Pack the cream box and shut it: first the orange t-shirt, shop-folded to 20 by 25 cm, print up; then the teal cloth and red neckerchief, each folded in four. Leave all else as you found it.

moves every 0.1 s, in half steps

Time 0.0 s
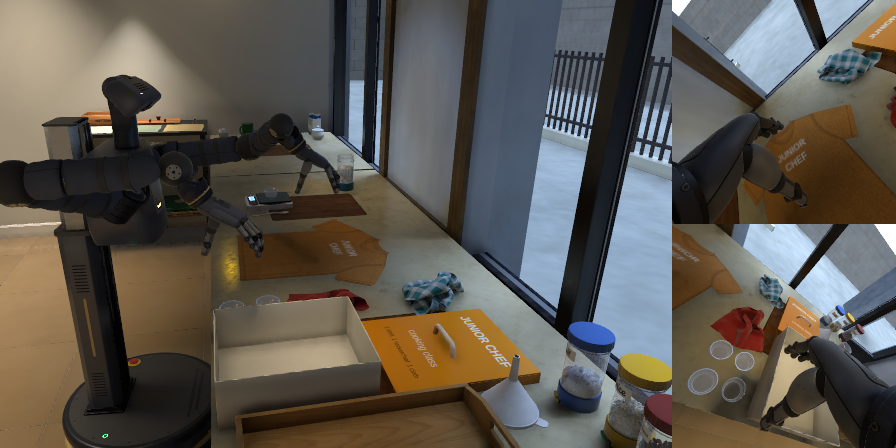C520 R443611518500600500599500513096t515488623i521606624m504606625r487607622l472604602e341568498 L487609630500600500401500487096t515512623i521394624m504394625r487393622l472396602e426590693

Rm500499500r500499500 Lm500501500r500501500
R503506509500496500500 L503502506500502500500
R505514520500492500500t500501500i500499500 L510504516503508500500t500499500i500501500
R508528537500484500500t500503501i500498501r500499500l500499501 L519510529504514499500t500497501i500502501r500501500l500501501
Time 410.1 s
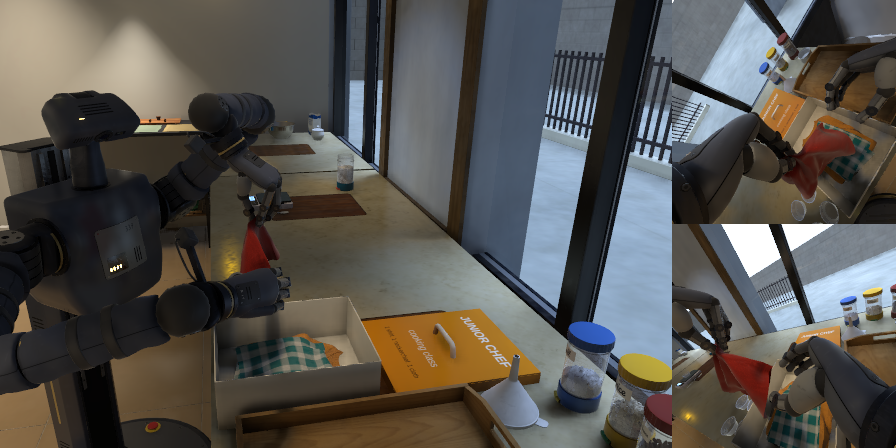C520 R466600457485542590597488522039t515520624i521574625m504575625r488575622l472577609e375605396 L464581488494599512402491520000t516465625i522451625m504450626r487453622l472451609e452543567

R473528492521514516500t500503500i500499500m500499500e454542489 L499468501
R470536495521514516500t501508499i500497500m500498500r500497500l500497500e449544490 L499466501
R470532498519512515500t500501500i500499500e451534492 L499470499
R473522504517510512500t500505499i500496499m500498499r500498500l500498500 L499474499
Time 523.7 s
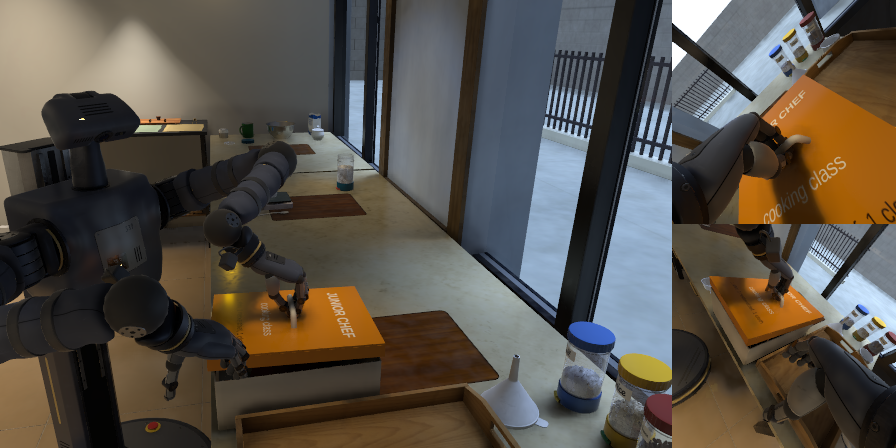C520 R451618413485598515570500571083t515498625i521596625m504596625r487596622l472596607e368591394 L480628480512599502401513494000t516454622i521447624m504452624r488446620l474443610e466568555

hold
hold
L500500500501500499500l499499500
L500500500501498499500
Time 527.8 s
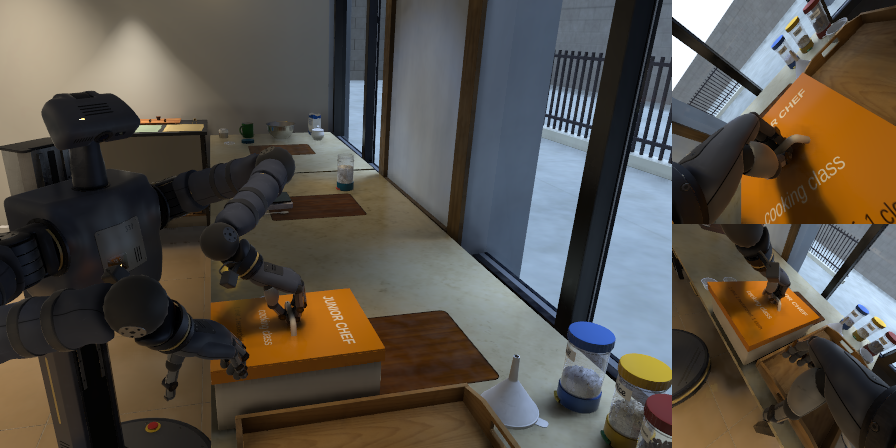C520 R451618413485598515570500571083t515498625i521596625m504596625r487596622l472596607e368591394 L479633481512599510402514489000t515454622i520446624m504453624r488448621l473442609e465570549

L500506500
L500508500
L500508500r500501500
L500508500i499513494r501502499
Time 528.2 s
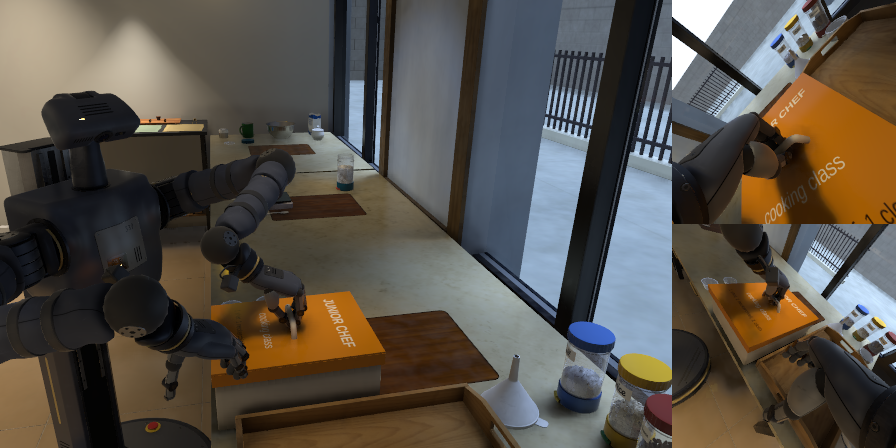C520 R451618413485598515570500571083t515498625i521596625m504596625r487596622l472596607e368591394 L479635480512599511402514488000t515454622i520446624m504453624r487448621l473442609e466571549

L500508500
L500508500i500515493r500501500
L500506500r500499501
L499506499
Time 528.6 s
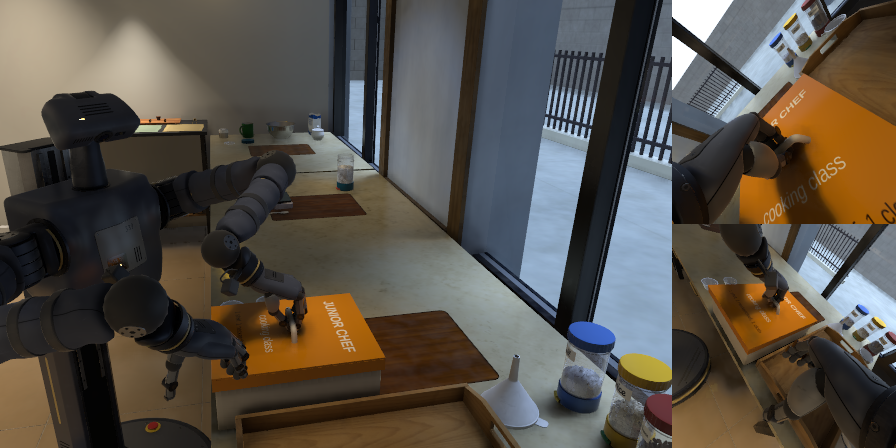C520 R451618413485598515570500571083t515498625i521596625m504596625r487596622l472596607e368591394 L479637480513599511402514489000t516454622i523447624m504453624r488448621l473442609e466572549

L499506499r500502499l500499500
L500504500i496513495
hold
hold
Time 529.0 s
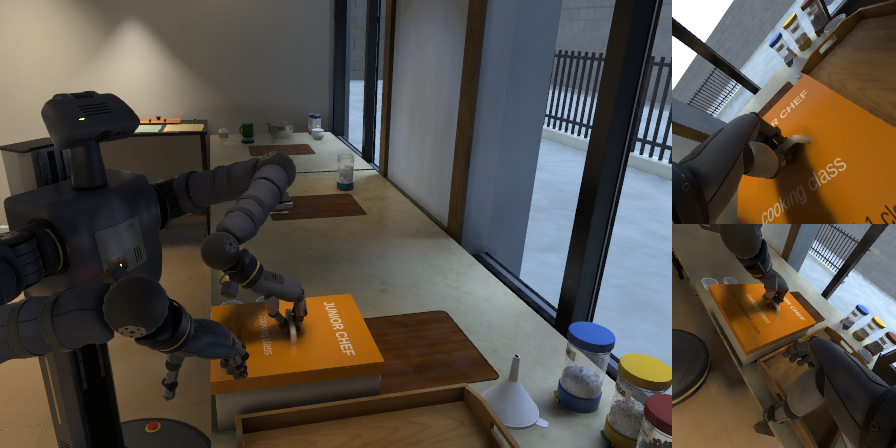C520 R451618413485598515570500571083t515498625i521596625m504596625r487596622l472596607e368591394 L479638480513599510402514489000t516454622i522447625m504453624r488450621l473441609e466573548

Li499515493r500499501
L500502503500498500500
hold
L499502501500500500500i499513494r500503499
hold
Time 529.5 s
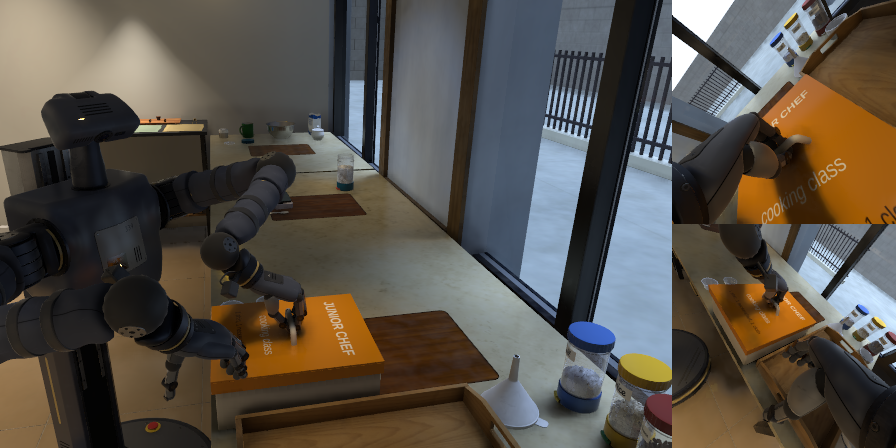C520 R451618413485598515570500571083t515498625i521596625m504596625r487596622l472596607e368591394 L479638480513599510402514488000t515454622i521446625m504453624r488449622l473441609e466573548

hold
L500498500i500515493r500501500
hold
hold
L500500500
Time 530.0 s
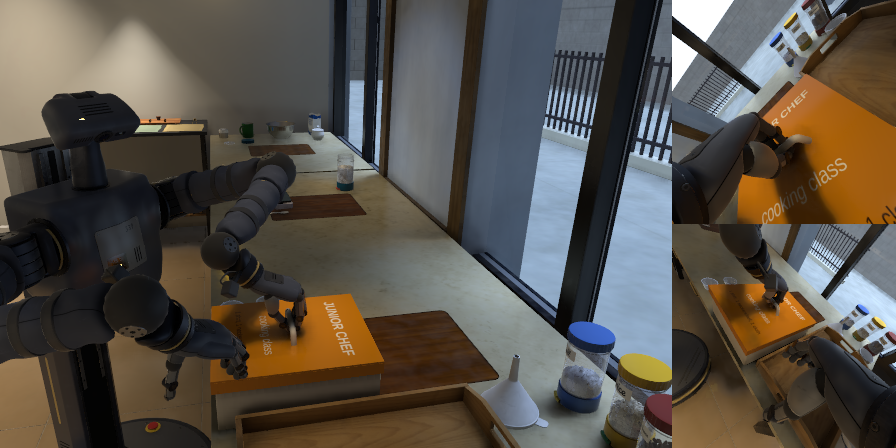C520 R451618413485598515570500571083t515498625i521596625m504596625r487596622l472596607e368591394 L479638480513599510402514488000t516454622i523447624m504453624r487450622l473441609e466573548

Lt501490496i497510496m500502499
Lt500497499i499503499m500501500
Lt500502500i500498500m500499500r500499500l500499500
Lt500503499i502497500m500497500r500497500l500497500
Lt499504499i501496500m500496500r500496500l500496500
Lt499506500i501495500m500493500r500494500l500495500
